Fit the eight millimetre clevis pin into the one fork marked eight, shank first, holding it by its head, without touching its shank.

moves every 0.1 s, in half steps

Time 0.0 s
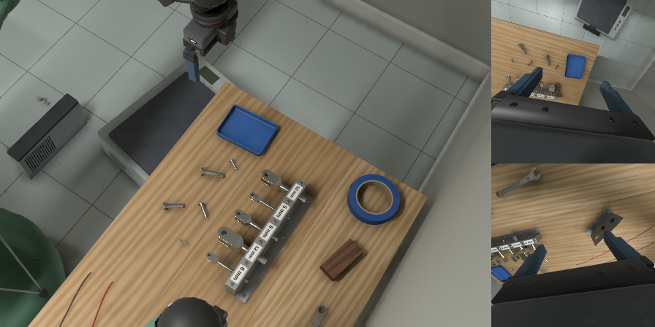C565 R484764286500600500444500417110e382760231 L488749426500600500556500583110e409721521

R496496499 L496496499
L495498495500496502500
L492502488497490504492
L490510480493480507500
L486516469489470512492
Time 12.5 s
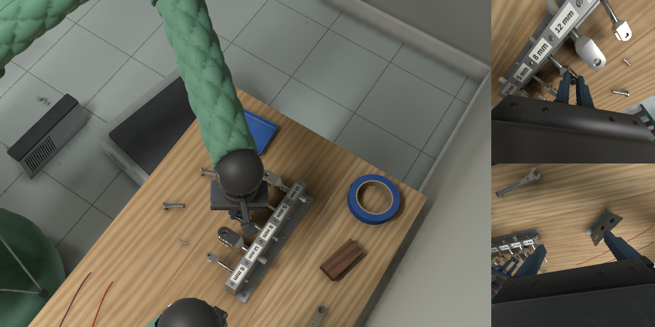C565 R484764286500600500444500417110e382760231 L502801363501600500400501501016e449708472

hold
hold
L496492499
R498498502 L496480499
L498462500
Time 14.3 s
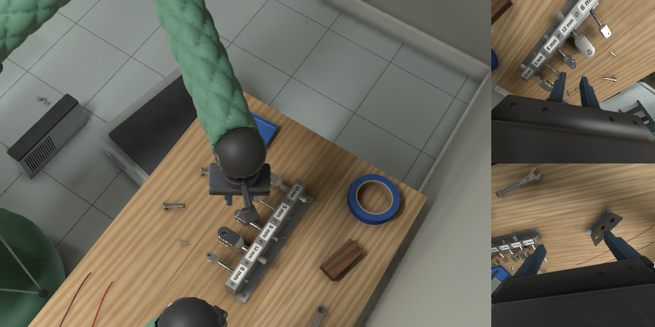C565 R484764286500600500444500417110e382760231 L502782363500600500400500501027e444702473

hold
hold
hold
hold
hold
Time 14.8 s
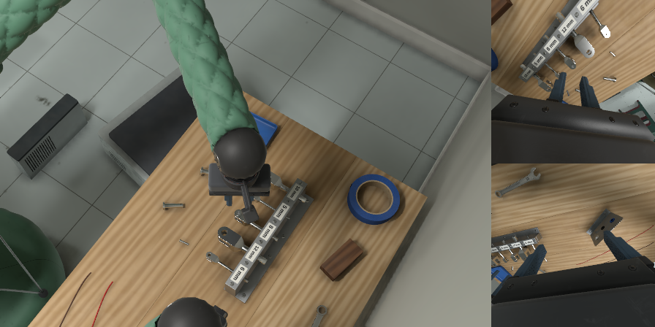C565 R484764286500600500444500417110e382760231 L502782362500600500400500501027e444702473

hold
hold
hold
hold
hold
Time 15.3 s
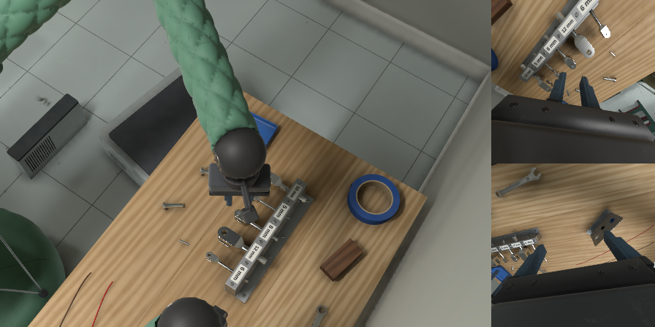C565 R484764286500600500444500417110e382760231 L502782362500600500400500501027e444702473

done
